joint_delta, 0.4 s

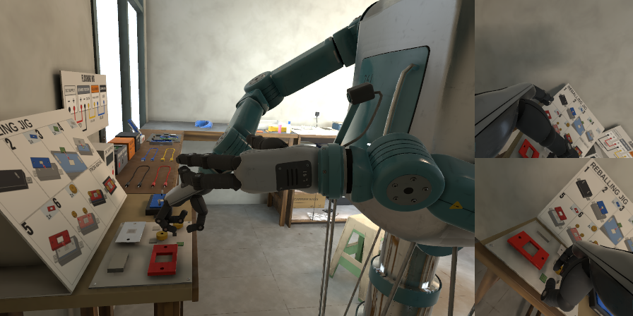R joints 61 25 -101 92 17 -60 87, 466 -75 25, 2 0 -100, 99 13 2, 10, tips 17 29 106, 18 65 108, 6 43 74. L joints -28 0 -11 136 15 -26 79, 382 103 257, 60 -80 -1, -78 -59 21, 96, tips 15 12 123, 21 -106 124, 4 -106 125. Torso joints 437. Camera 375 491 347, -4 -97 -25, -100 3 6

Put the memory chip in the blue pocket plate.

R494496500490494506502501t500500500i500501500m500500500
